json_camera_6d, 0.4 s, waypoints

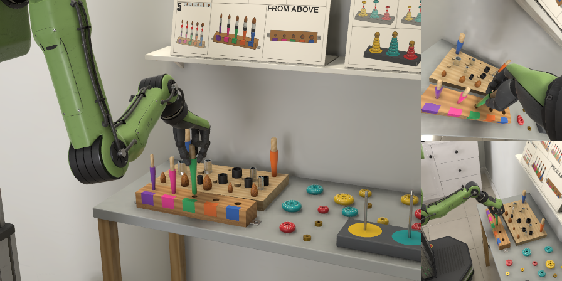R -45 42 1678, 6 94 34, 67 -29 68, 11, tips 13 33 124, 24 57 125, 5 60 125, -10 43 56. Base. Camera 707, -3 -95 -31
{"arm": {"position": [-0.045, 0.042, 1.678], "rotation": [-0.738, -0.190, 0.647, 0.672, -0.286, 0.683], "gripper": 0.011, "thumb": [0.013, 0.033, 0.124], "index": [0.024, 0.057, 0.125], "middle": [0.005, 0.060, 0.125], "ring": [-0.010, 0.043, 0.056]}, "base": [0.000, 0.000, 0.000]}

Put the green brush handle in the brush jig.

{"arm": {"position": [-0.045, 0.052, 1.682], "rotation": [-0.737, -0.190, 0.648, 0.674, -0.271, 0.687], "gripper": 0.000, "thumb": [0.015, 0.048, 0.120], "index": [0.023, 0.049, 0.122], "middle": [0.006, 0.053, 0.122], "ring": [-0.010, 0.042, 0.057]}, "base": [0.000, 0.000, 0.000]}
